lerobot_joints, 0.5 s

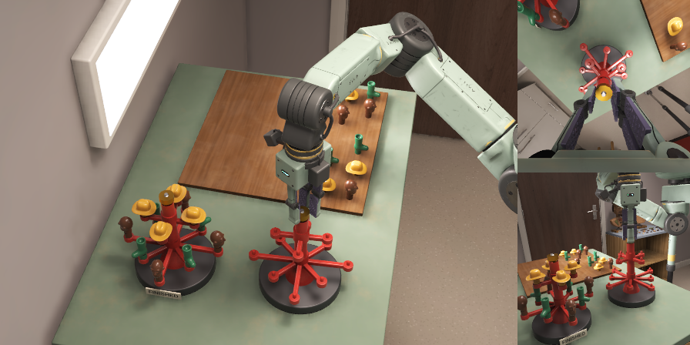R joints 23 117 -71 96 -60 104 107, 609 247 207, 0 0 -100, -43 -90 0, 25. Torso joints 617. Base. Camera 300 1208 1320, 26 -65 -71, -93 -36 -2
{"j1.pos": 22.6, "j2.pos": 117.2, "j3.pos": -71.1, "j4.pos": 96.1, "j5.pos": -60.0, "j6.pos": 103.8, "j7.pos": 107.3, "grip.pos": 21, "t1.pos": 617.5, "forward.pos": 0.0, "left.pos": 0.0, "turn_left.pos": 0.0}

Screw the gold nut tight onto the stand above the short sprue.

{"j1.pos": 24.2, "j2.pos": 121.9, "j3.pos": -74.7, "j4.pos": 96.3, "j5.pos": -56.0, "j6.pos": 99.5, "j7.pos": 162.4, "grip.pos": 0, "t1.pos": 617.9, "forward.pos": -0.1, "left.pos": -0.1, "turn_left.pos": 0.0}
